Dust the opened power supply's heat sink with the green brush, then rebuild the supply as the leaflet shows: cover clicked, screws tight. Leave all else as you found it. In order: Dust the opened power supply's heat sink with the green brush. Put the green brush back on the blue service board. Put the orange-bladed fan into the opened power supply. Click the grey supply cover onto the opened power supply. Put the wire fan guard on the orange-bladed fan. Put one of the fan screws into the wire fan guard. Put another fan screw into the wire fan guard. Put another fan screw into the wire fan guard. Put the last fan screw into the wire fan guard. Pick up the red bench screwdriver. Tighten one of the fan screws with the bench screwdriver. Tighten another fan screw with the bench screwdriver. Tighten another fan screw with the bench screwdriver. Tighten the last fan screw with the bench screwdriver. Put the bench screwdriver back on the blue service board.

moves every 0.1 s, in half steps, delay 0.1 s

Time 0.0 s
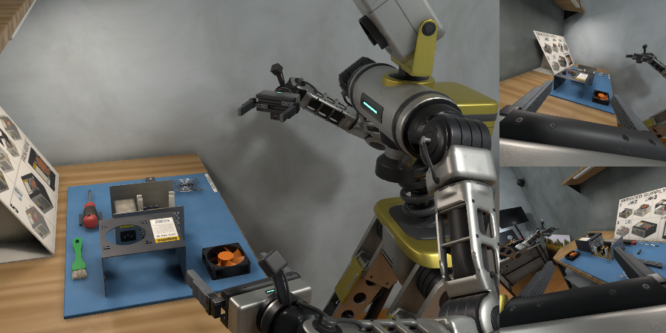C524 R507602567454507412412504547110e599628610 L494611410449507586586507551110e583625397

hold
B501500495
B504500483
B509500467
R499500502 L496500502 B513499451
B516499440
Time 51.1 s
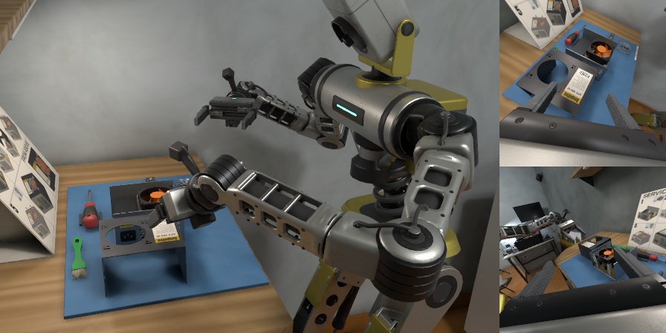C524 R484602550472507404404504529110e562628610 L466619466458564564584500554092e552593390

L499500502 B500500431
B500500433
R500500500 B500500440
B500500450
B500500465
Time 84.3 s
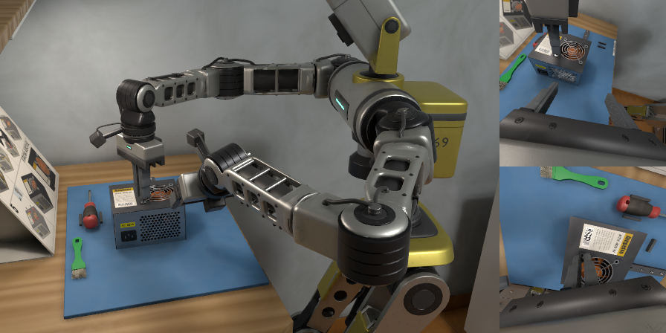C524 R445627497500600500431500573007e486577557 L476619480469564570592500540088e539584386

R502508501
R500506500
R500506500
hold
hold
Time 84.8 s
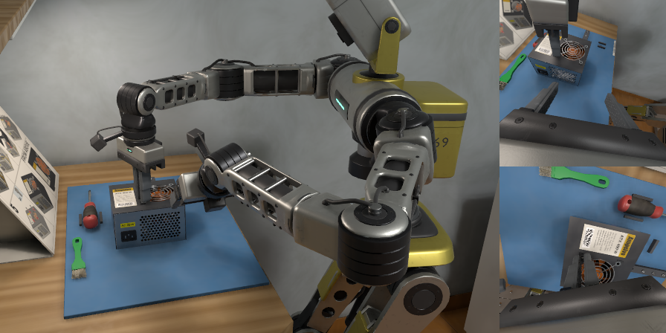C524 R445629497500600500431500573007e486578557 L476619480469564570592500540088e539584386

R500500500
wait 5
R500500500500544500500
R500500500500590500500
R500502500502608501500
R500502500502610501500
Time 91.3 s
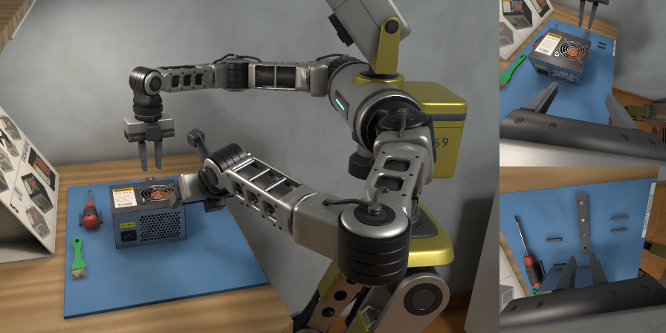C524 R441630542500600500590500544024e491583594 L476619480469564570592500540088e539585386

R499532521500396500500
R499528518500396500500
R498524515500394500500
R498522511500394500500e503500507
R499520509500398500500e503498507
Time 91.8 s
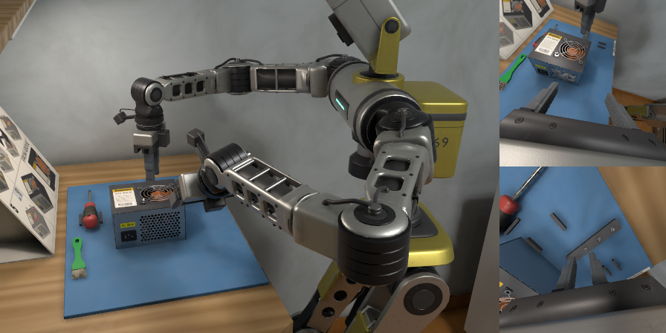C524 R440639548500600500505500600024e493586597 L476619480469564570592500540088e539584386

R499516509500416500500
R500516507500440500500
R500510504500468500500
hold
R500500500500498500500
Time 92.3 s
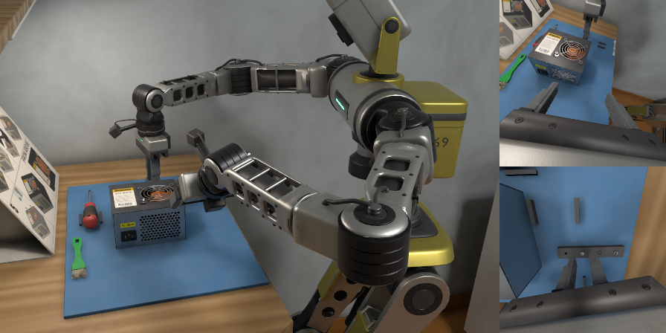C524 R440642549500600500450500587024e493586599 L476619480469564570592500540088e539584386

hold
hold
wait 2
R500514500
R500528500
R500530500
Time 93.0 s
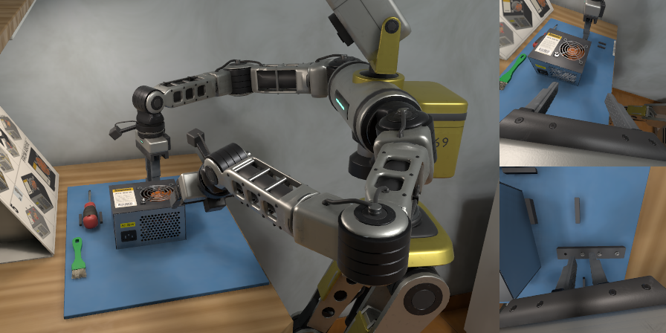C524 R440643549500600500450500587024e493587599 L476619480469564570592500540088e539584386

R500522500
R500514500
hold
hold
R501498498498500499476
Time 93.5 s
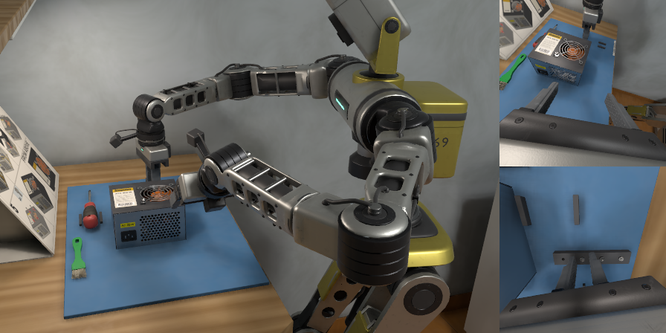C524 R440649549500600500450500587024e493589598 L476619480469564570592500540088e539584386

hold
R500500500500500500500
hold
hold
R500500500
hold
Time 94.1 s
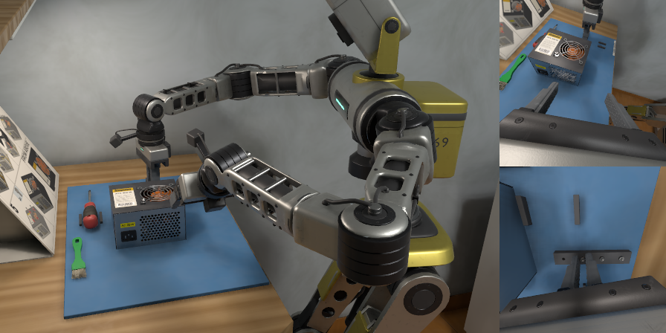C524 R440649549500600500450500587012e493589598 L476619480469564570592500540088e539584386

hold
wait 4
R500484500
R500468500
R500454500
R500450500
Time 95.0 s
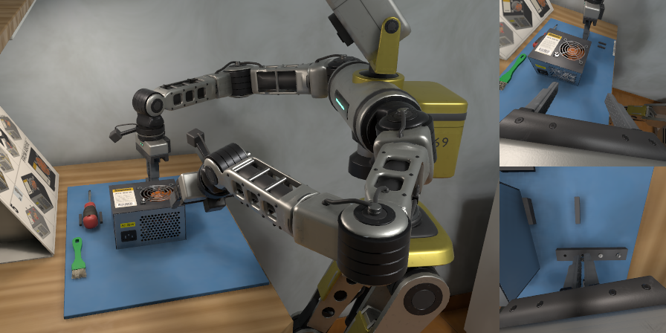C524 R440644549500600500450500587007e493588598 L476619480469564570592500540088e539584386

R500444500
R500440500
R500434500e497462501
R500434496e494462494
R511440474500494500500
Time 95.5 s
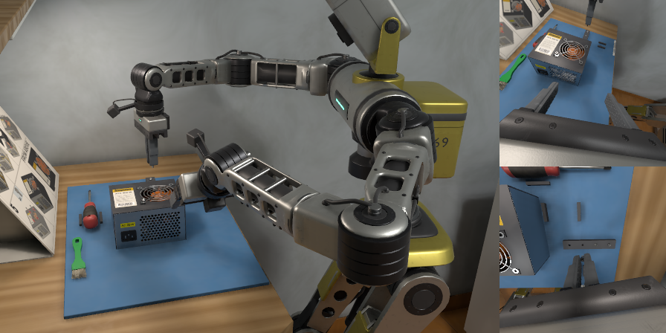C524 R440628549500600500450500587007e493581599 L476619480469564570592500540088e539585386

R524450447500486500500
R533468424500480500500
R540482410500476500500
R544492403501472498500
R545498401501472498500
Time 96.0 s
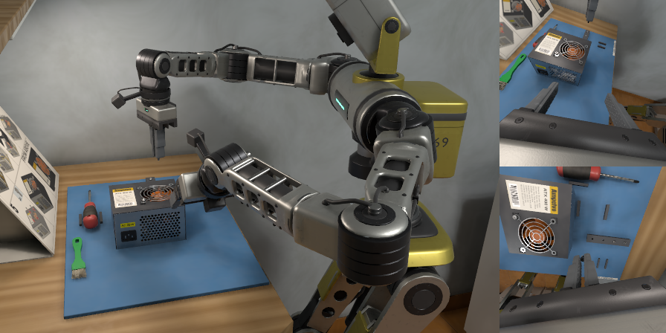C524 R449618532500600500437500577007e490576592 L476619480469564570592500540088e539584386

R545502401500474500500e482496436
R543508404498474499500e487496439
R538520416498472499500
R532532431500474500500
R519534456499480502500
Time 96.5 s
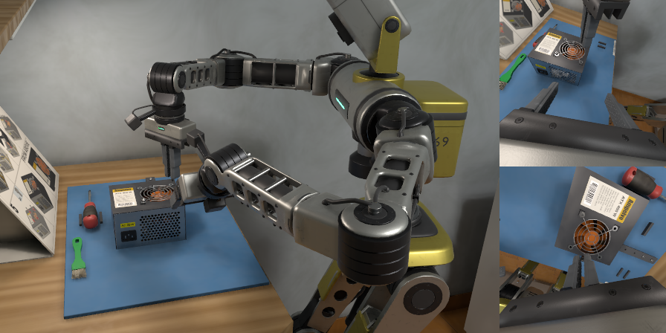C524 R460621507501600501419500559007e486576575 L476619480469564570592500540088e539584386

R511530478499484502500
R504518493
hold
hold
R499500502
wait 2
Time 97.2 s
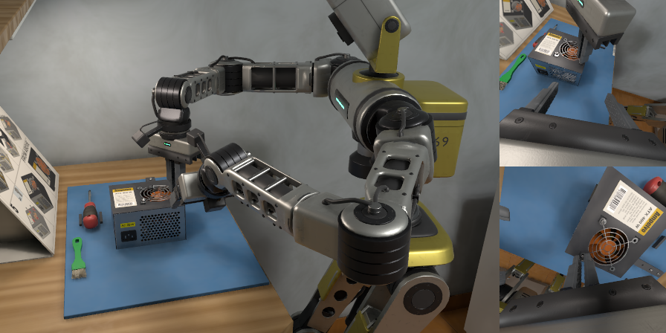C524 R462626503500600500414499551007e485579571 L476619480469564570592500540088e539584386

R500500500
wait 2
R500502500
R501504498499500497500
R499506497
R498508499
R500508500
R502506501
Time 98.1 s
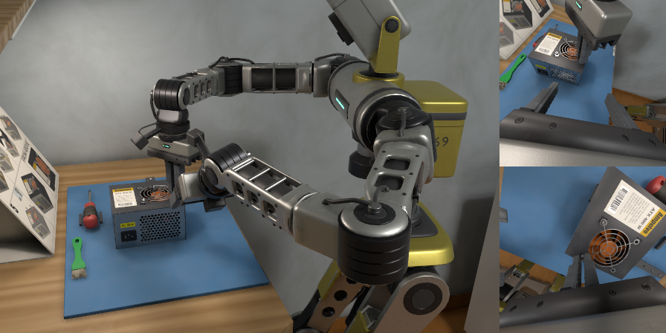C524 R462627502501600500414501551007e485580570 L476619480469564570592500540088e539584386

R500506500
R500506500
R500504500
hold
hold
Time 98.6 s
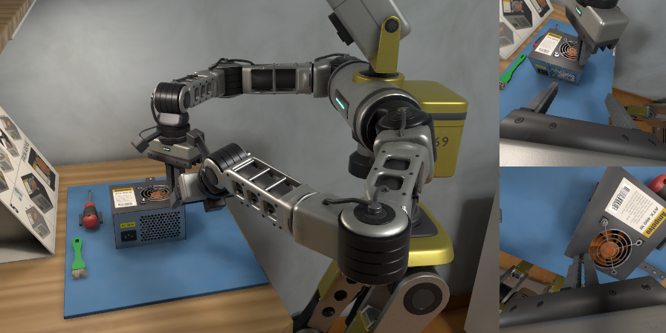C524 R462629502501600500414500551007e485580571 L476619480469564570592500540088e539584386

R500502500500544500500
R500502500500590500500
R500502500500610500500e500502500
R500502500502612501500
R500502500502610501500
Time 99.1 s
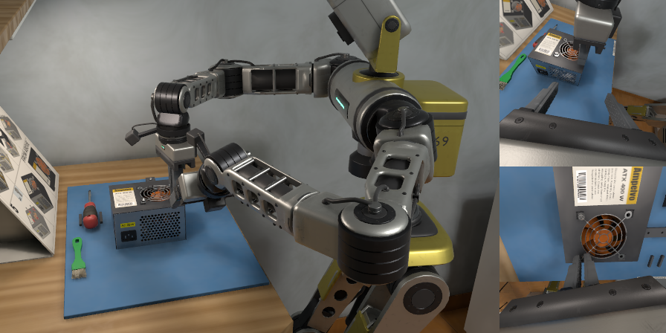C524 R462629502501600500451501587007e485581571 L476619480469564570592500540088e539584386

R500502500502610501500
R500502500500610500500e500504500
R500502500500612500500
R500502500502612501500
R500502500503610499500e499500497
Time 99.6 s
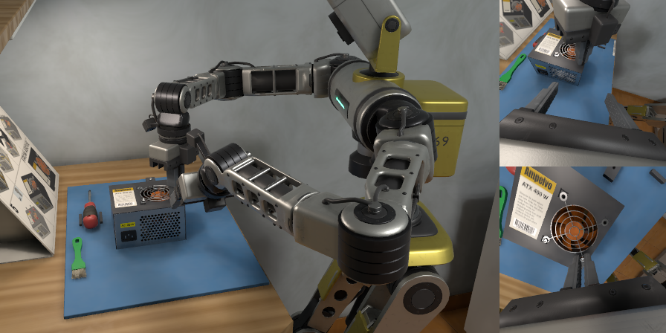C524 R462629502500600499558500581007e485582571 L476619480469564570592500540088e539584386

R500502500501610498500
R500502500500612500500
R500502500500612500500
R500502500500610500500
R500502500503610499500
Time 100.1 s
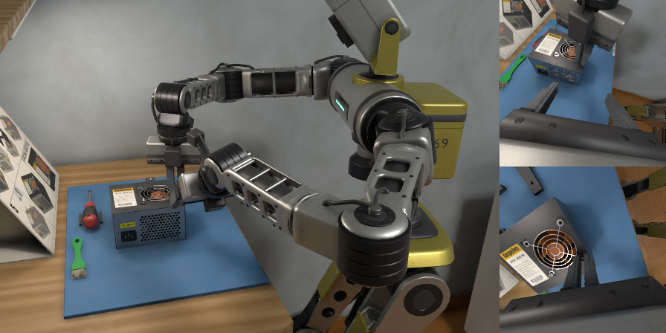C524 R462629502500600499600500493007e485584571 L476619480469564570592500540088e539585386

R500502500503610499500e501500498
R500502500500610500500
R500502500500612500500
R500502500500612500500
R500502500502610501500
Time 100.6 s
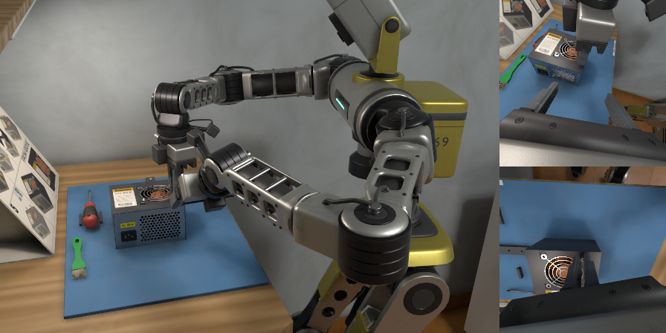C524 R462629502501600500546499411007e486585570 L476619480469564570592500540088e539584386

R500502500502610501500e499502497
R500502500500612500500
R500502500500612500500
R500502500500610500500
R500502500503610499500
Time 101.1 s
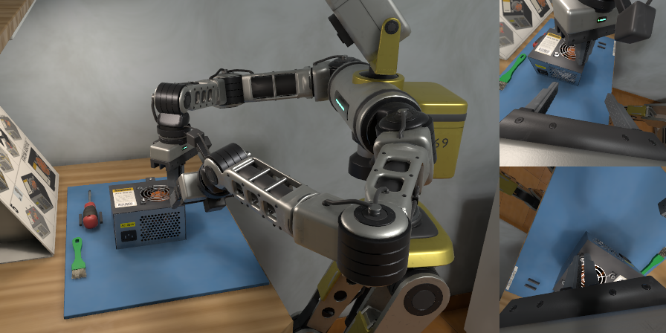C524 R462629502500600499457500410007e486587570 L476619480469564570592500540088e539585386

R500502500503610499500e501508494
R500502500500610500500
R500502500500604500511
R500502500500566500500
R500500500500524500500
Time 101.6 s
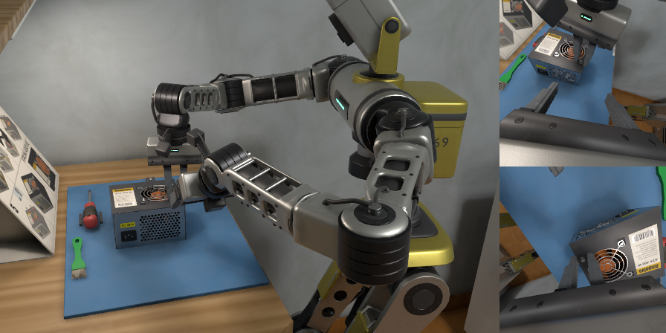C524 R462629502501600500400501494018e486590569 L476619480469564570592500540088e539584386

R500498500500504500500
hold
hold
R500486500
R499474502500496500500
R494474515500474500500e495464516
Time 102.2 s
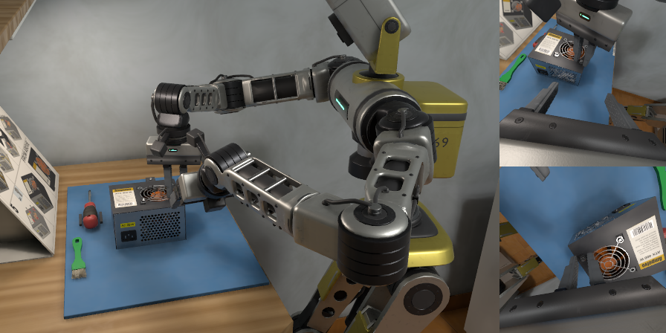C524 R462628502501600500400501498018e486590569 L476619480469564570592500540088e539585386

R488482528500448500500e496456530
R484484535500422500500
R484486535498404499500
R483492541498396499500
R480500546500394500503
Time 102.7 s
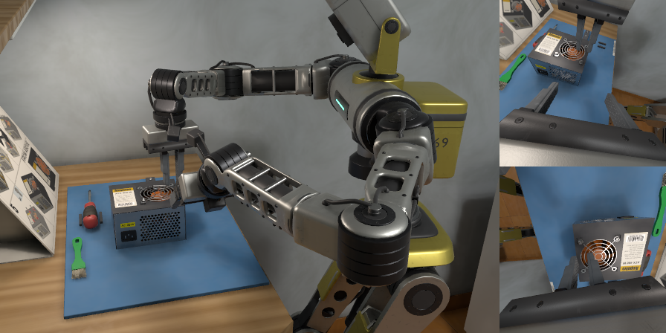C524 R459623509501600500415500447018e486583575 L476619480469564570592500540088e539585386

R478502550500394500500
R479502551500394500500e506488536
R480502549500394500500
R480504549500392500500
R479506548498392499500
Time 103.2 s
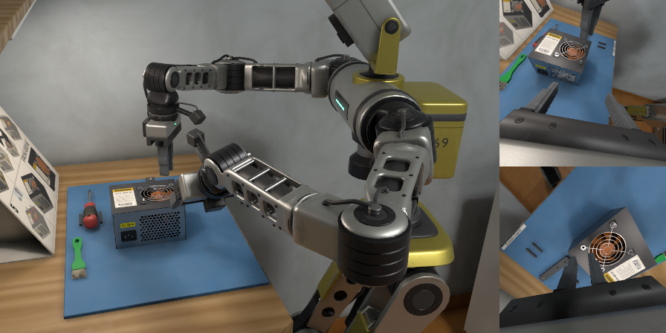C524 R454623521500600500487500401021e488581584 L476619480469564570592500540088e539585386

R478506550500394500500
R479508548500394500500
R480508549500394500500e508492526
R480508549500394500500
R480508549500394500500
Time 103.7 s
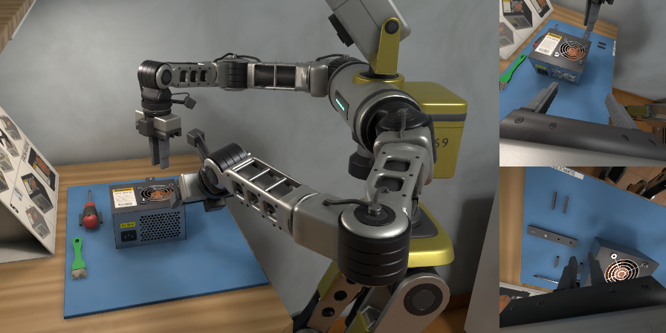C524 R448625535500600500581500442021e490581593 L476619480469564570592500540088e539585386

R480514546500394500500
R481518544500394500503
R481520544500394500500
R482522543500394500500e507498516
R484528535500394500500
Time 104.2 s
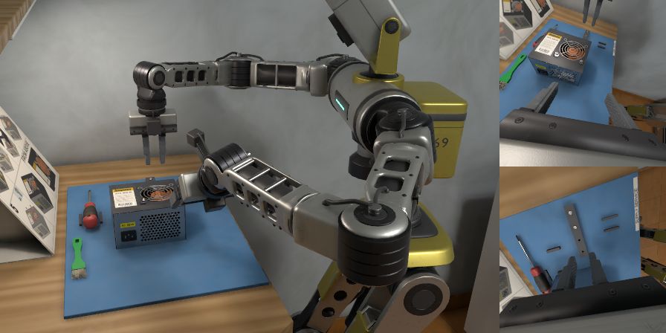C524 R442629547500600500594500534024e493582598 L476619480469564570592500540088e539585386

R489534526500394500500
R491538523500394500500
R491534523500394500500
R493530517500394500500
R496524511500396500500e502502504
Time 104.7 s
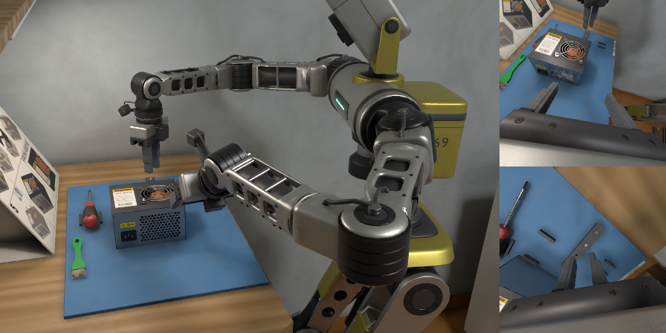C524 R439637555500600500524500597024e494585601 L476619480469564570592500540088e539585386

R497520510500414500500e501498503
R498516508500440500500
R498510503500468500500
R499504502500488500500
hold
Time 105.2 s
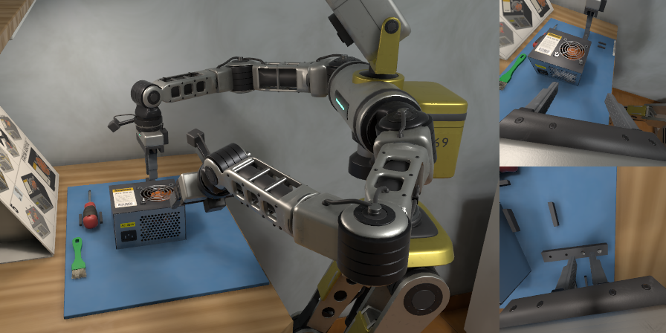C524 R438642557500600501460499592024e495585602 L476619480469564570592500540088e539585386

hold
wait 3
R500514500
R500528500497500501500
R500530500
R500522500
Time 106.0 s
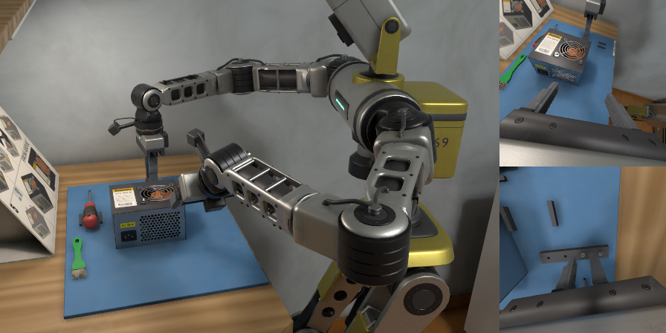C524 R438645557500600500458500591024e495587602 L476619480469564570592500540088e539585386

R500514500
hold
hold
R500498500500500500476
hold
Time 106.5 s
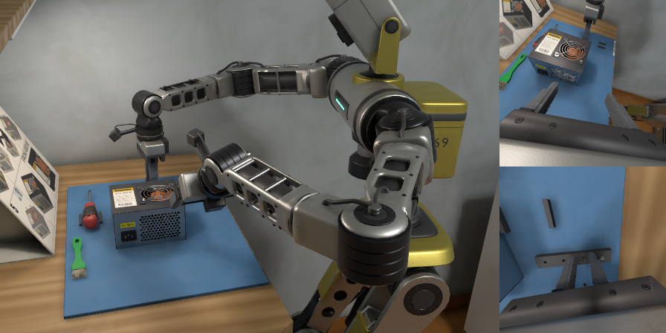C524 R438649557500600499458500591024e495589602 L476619480469564570592500540088e539585386

hold
hold
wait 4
R500488500
R502472497
R507454483500494500500
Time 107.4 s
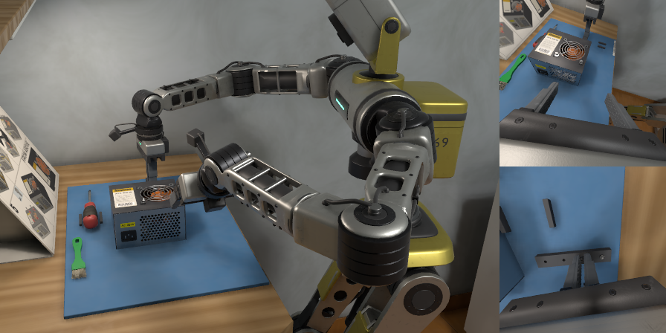C524 R438648558500600499458500591007e495588602 L476619480469564570592500540088e539585386

R515444467501486498500
R524440447501480498500
R534444432500476500500
R537450422500476500500
R538454420500476500500e483476466
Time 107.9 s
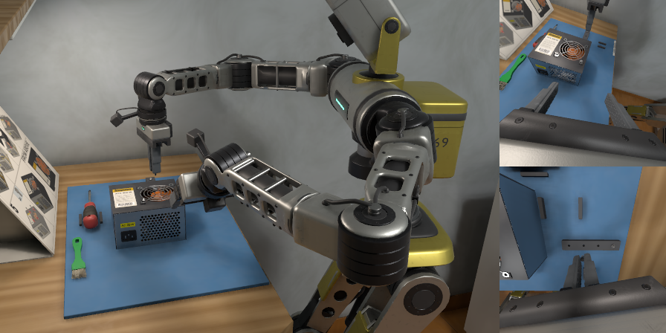C524 R443634547500600500446500584007e493583599 L476619480469564570592500540088e539585386

R539458419501474498500e483476462
R538462420500474500500e482480457
R535478425500474500500e485490459
R531494437500476500500e487496462
R521510457501480498500
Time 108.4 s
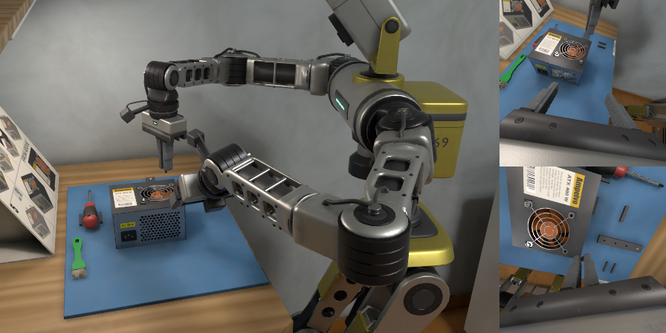C524 R452624528500600500430499571007e489578588 L476619480469564570592500540088e539584386

R512520477498484499500
R503514490498492499500
R501506498
hold
hold
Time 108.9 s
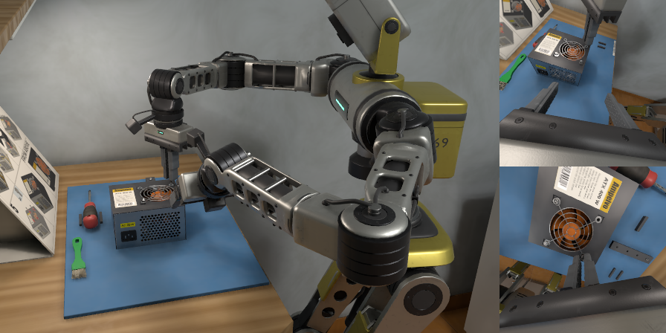C524 R457626519500600500420500560007e487579584 L476619480469564570592500540088e539585386

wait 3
R500502500
R500504500499500502500
R500506500
R500508500
R500508500
R500506500
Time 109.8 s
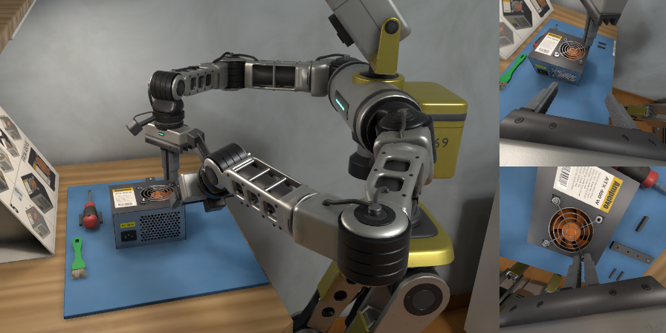C524 R457627520500600500420500560007e488580585 L476619480469564570592500540088e539585386

R500506500
R500506500
hold
hold
R500500500500546500500
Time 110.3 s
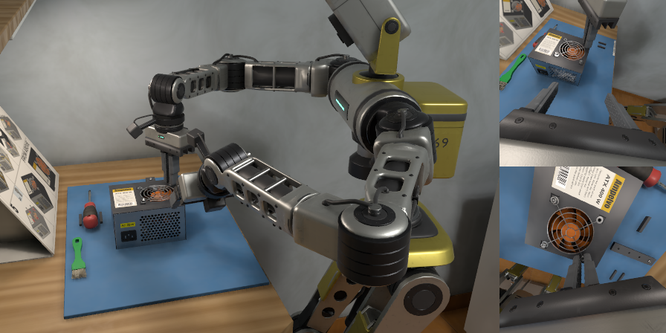C524 R457629520500600500420500561007e488580585 L476619480469564570592500540088e539585386

R500500500500590500500
R500500500500608500500
R500500500502610501500e499498497
R500500500502610501500
R500502500500610500500
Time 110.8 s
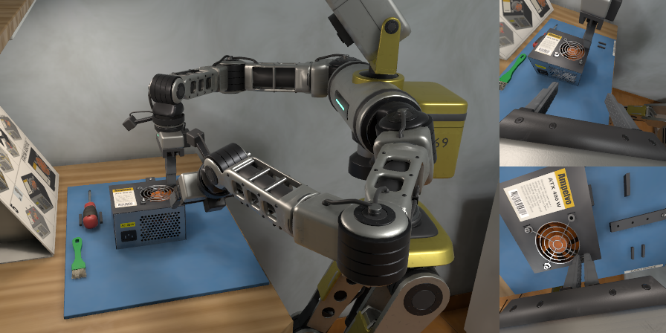C524 R457629519500600500481500598007e488581585 L476619480469564570592500540088e539584386

R500502500500612500500
R499500502500612500500e501500503
R500500500500610500500
R500500500500610500500
R500500500500612500500
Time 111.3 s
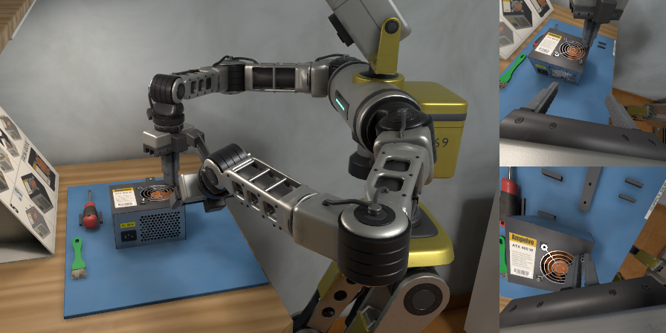C524 R457629520500600500574500568007e488582585 L476619480469564570592500540088e539585386

R500500500500612500500
R500500500500610500500e500498500
R500500500500610500500
R500500500500610500500
R500500500500610500500
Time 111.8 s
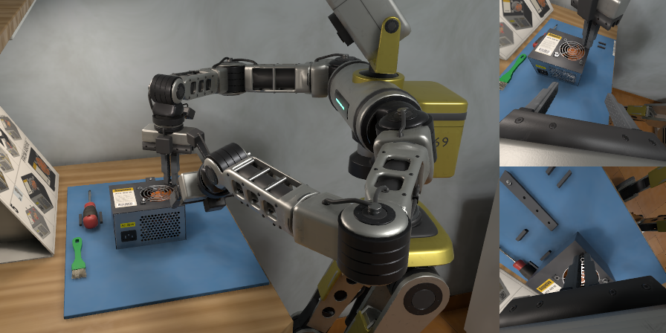C524 R457629520500600500596500472007e488583584 L476619480469564570592500540088e539584386

R500500500500612500500
R500500500500612500500
R500500500500610500500e500502500
R500500500500610500500
R500500500500610500500
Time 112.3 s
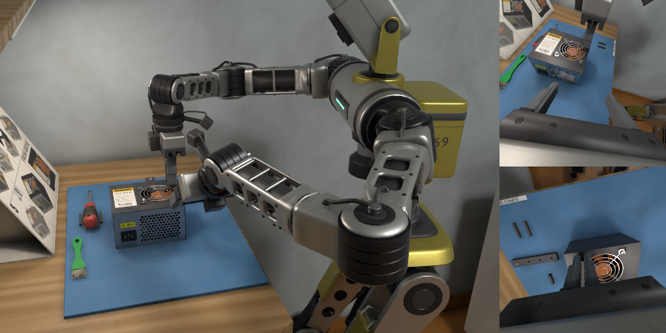C524 R457629520500600500526500404007e488585584 L476619480469564570592500540088e539585386

R500500500502610501500
R500500500502612501500
R500502500500612500500e502504504
R500502500499610502500
R500500500499610502500
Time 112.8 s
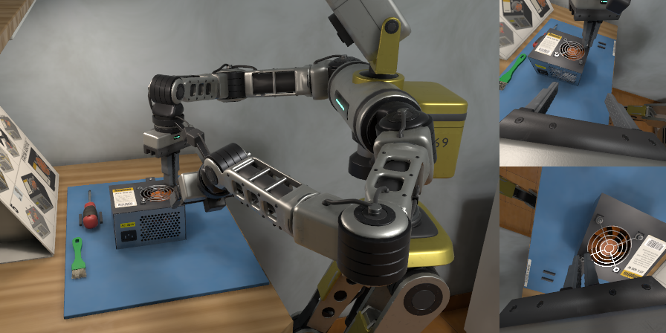C524 R457629520500600500431500427007e488587584 L476619480469564570592500540088e539585386

R500500500500612500500
R500500500500604500511
R500500500500566500500
hold
R500500500500504500500
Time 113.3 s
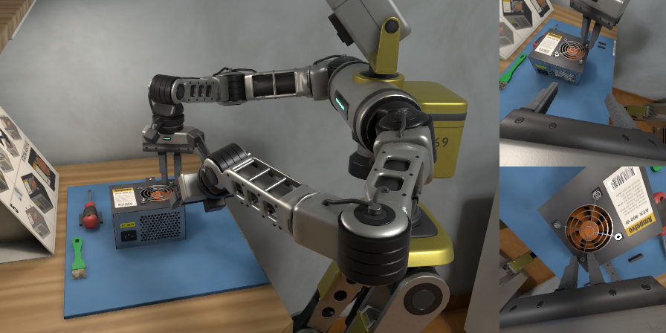C524 R457629520500600500400500508018e488590583 L476619480469564570592500540088e539584386

hold
hold
R500486500
R499474502500496500500e498480503
R495476513500474500500
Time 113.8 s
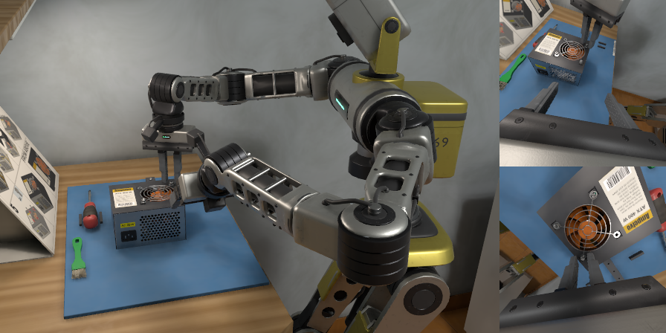C524 R457627520500600500400500509018e488589583 L476619480469564570592500540088e539584386

R490486524500446500500
R485490529500420500500e502476520
R485492529500404500500e503468523
R486498531500396500500e507478527
R487504534500394500500
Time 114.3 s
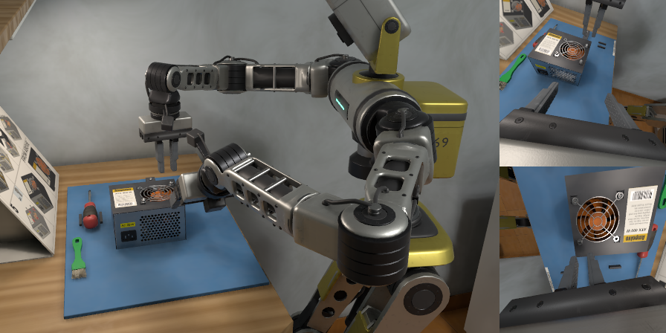C524 R454624525500600500410500456018e488583587 L476619480469564570592500540088e539585386

R484510535500394500500
R483514536501394498500
R482516538501394498500
R484518539500394500503e508500521
R485518537500392500500e508496521
